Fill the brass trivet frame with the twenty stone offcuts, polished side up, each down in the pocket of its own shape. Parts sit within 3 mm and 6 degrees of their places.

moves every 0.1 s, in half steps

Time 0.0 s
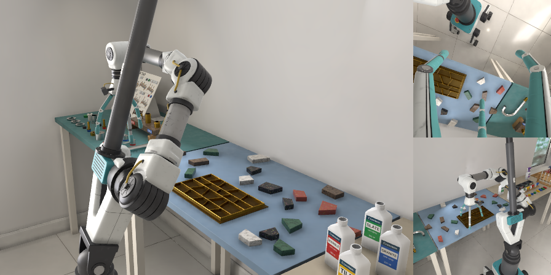C518 R421624646500600500454500589175t500404700i583548700m417548700e486562585

R498498499
hold
R499500498
hold
Re504494499
hold
Re503486497
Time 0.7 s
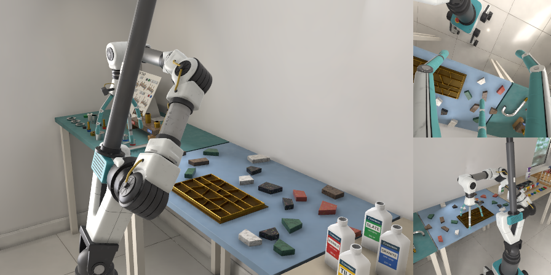C518 R421624646500600500454500589175t500404700i583548700m417548700e486561585

Re504486499
Re503482497
Re503482497
R498500501e503482497
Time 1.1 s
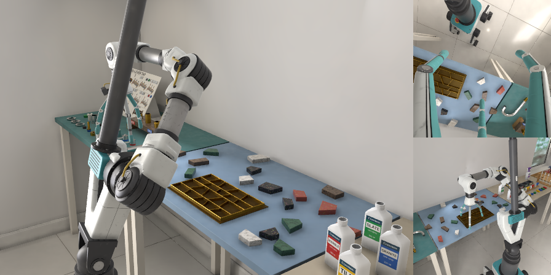C518 R421624646500600500454500589175t500404700i583548700m417548700e486558584

Re501480498
R498500501e501476498
Re501474498
Re501472498
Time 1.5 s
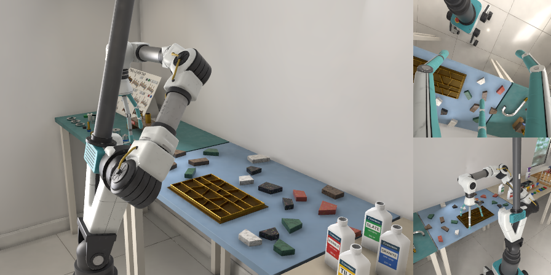C518 R421624646500600500454500589175t500404700i583548700m417548700e486554584

Re501470496
Re499468496
Re499468496
Re499468498
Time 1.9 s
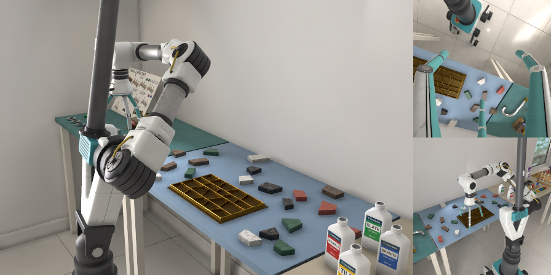C518 R421624646500600500454500589175t500404700i583548700m417548700e485549583

Re499468498
Re500468500
Re498466501
Re498464501
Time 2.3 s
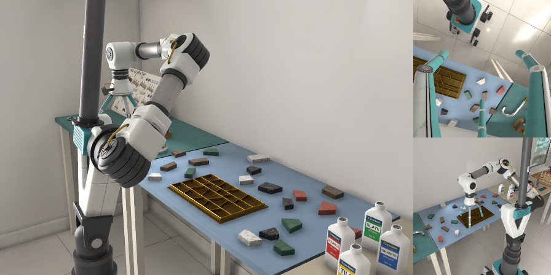C518 R421624646500600500454500589175t500404700i583548700m417548700e484543583

Re496464501
Re499466502
Re497466503
Re497466503
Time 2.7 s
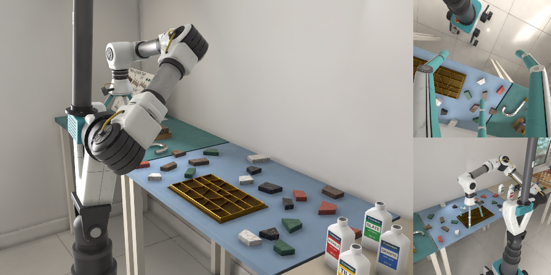C518 R421625646500600500454500589175t500404700i583548700m417548700e483537584

Re497466503
Re497468505
Re497468505
Re498468507
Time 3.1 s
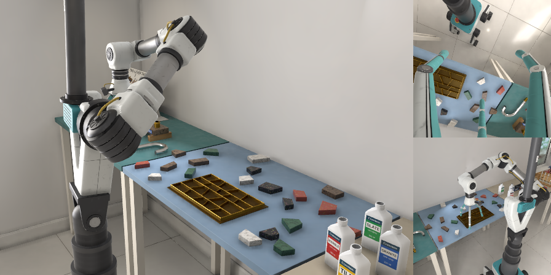C518 R421625646500600500454500589175t500404700i583548700m417548700e483531584

Re496468507
Re496468507
Re496470509
Re498470509
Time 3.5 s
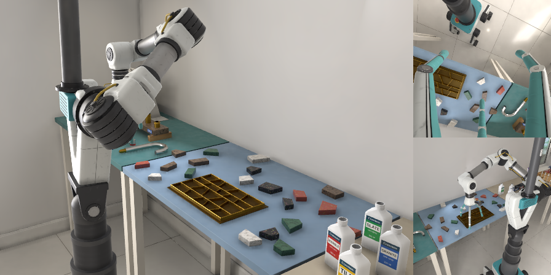C518 R421625646500600500454500589175t500404700i583548700m417548700e482525586

Re508484512
R498498499e522506517
Re533532521
Re540548522
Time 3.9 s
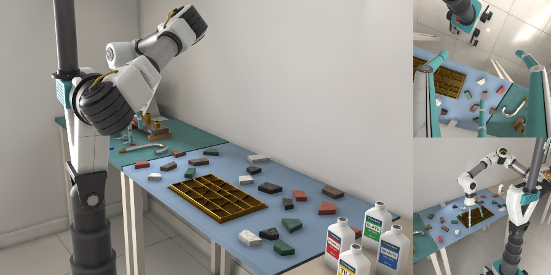C518 R421625646500600500454500589175t500404700i583548700m417548700e484525588

Re537554520
Re530550518
Re523544514
Re518536511
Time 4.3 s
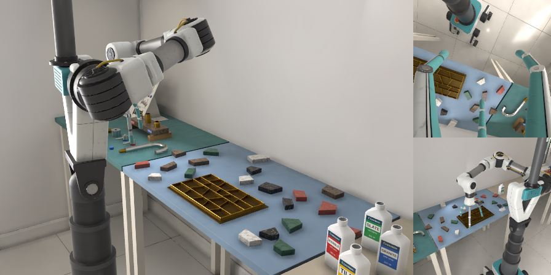C518 R421624646499600500454500589175t500404700i583548700m417548700e490533592

R498498499e513530509
Re510522505
Re509518502
Re506514500
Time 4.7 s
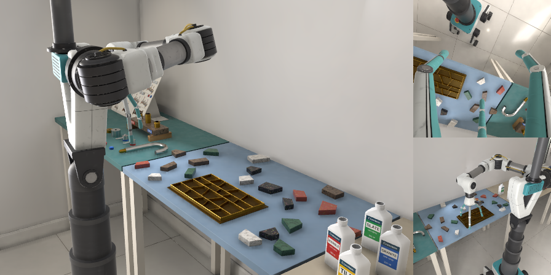C518 R421625646500600500454500589175t500404700i583548700m417548700e491538593

Re504512501
hold
Re504502499
Re502502499
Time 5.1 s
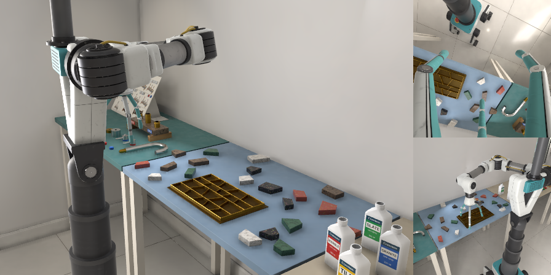C518 R421625646500600500454500589175t500404700i583548700m417548700e492539593

R499496498e502502499
Re502502499
R498496499
hold
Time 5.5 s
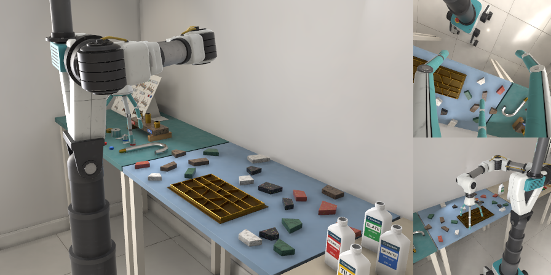C518 R421624646500600500454500589175t500404700i583548700m417548700e492539593

hold
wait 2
R495498497501502502500
R488500495500506506500
R477502492497512511500e507506496
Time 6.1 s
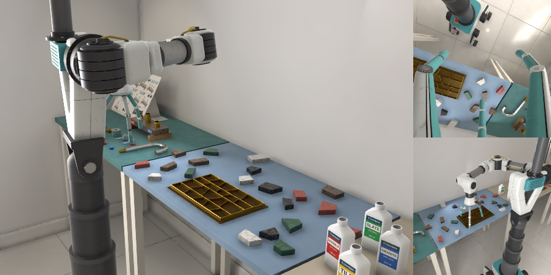C518 R421624646499600500455500589175t500404700i583548700m417548700e492540593

R466502489495520520500e511508495
R452502487493528527500e512508492
R442500486491538534500e519518486
R431494485487546541500e524520483
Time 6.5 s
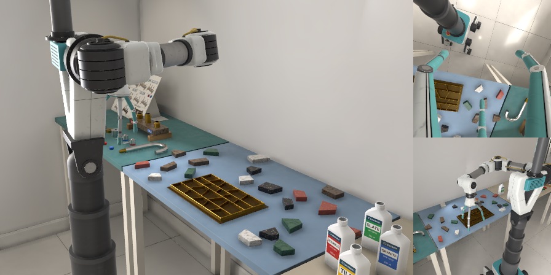C518 R413625644485599498469498595175t500404700i583548700m417548700e494541592

R423486487483556549500e527522479
R417480493478564554500e529530477
R415464502471574558500e533534471
R416456512465584565500e535538469
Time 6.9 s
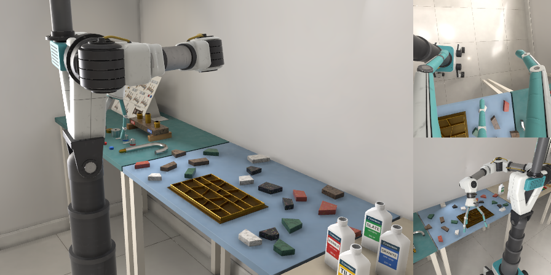C518 R397621643456590497505505600175t500404700i583548700m417548700e498545588

R424448526455592567500e536538467
R438438545446600572500e535542465
R459434566436608575500e536548460
R484436586427614580500e537552456
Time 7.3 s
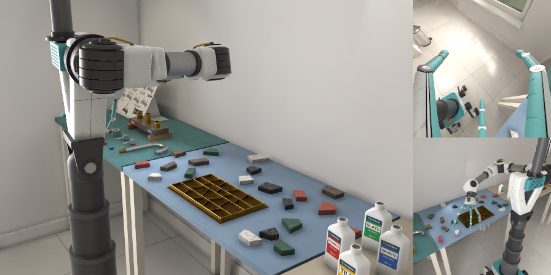C518 R384610650425565509548544576175t500404700i583548700m417548700e503551583

R518448605418620582500e539556449
R556468619410624585500e537558448
R589494626404626586500e532562447
R612516619401626587500
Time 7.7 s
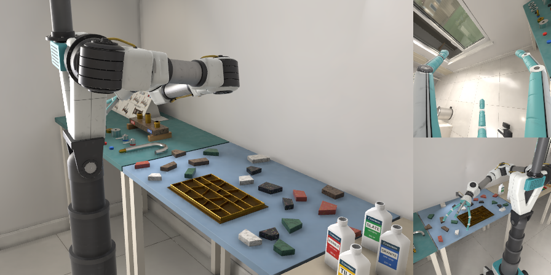C518 R388602668416541537548586514175t500404700i583548700m417548700e509559575

R618530603404620586500
R602532577411610580500e515538466
R572526548421594571500e508526479
R546524522424580560500e502514491
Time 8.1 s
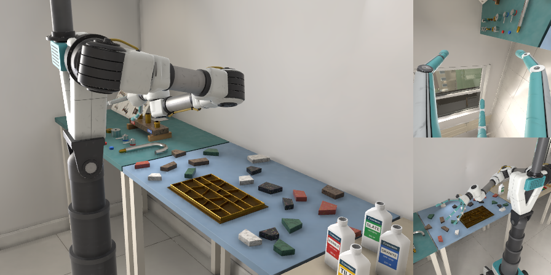C518 R410606688438534571480580444175t500404700i583548700m417548700e512566569

R546530507423578556500e502508493
R582544503416588556500e505506490
R638560501411604559500
R689566497412620563500
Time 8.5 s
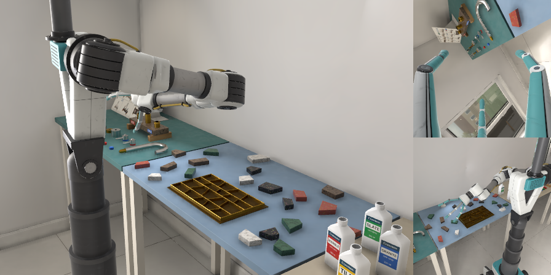C518 R425614690461552576428534440175t500404700i583548700m417548700e513568567

R711566482418626562500e524504462
R712564463428628559500e524504460
R695558441434624553500e522500462
R674552424441620547500e521498465
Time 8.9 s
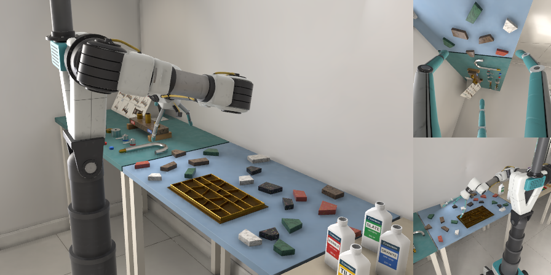C518 R462627684490577564401486502175t500404700i583548700m417548700e517569560

R650544408443612542500e519500465
R629536400448606536500
R607528396451598531500
R586522396455588526500
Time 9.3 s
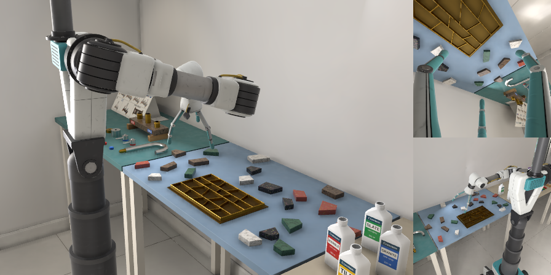C518 R487635666503592538428475565175t500404700i583548700m417548700e521569554

R569516401459580523500
R554510407463570517500
R544504416467560514500
R534500425470550511500
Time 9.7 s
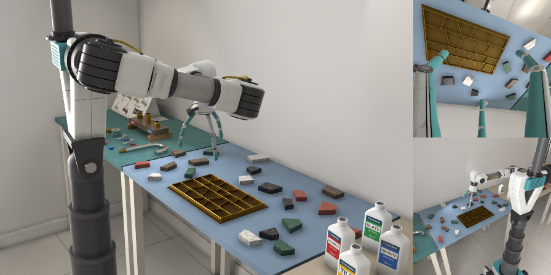C518 R498638648503599515466487593175t500404700i583548700m417548700e523569549

R526496438476542509500
R517496451481534506500e503504489
R510496464485524504500
R504496478490514503500
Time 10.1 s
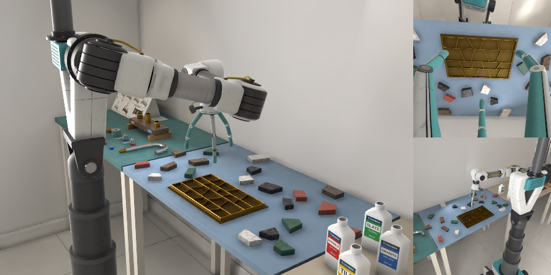C518 R502638638501600503486497599175t500404700i583548700m417548700e524569546

R501496489
hold
hold
hold
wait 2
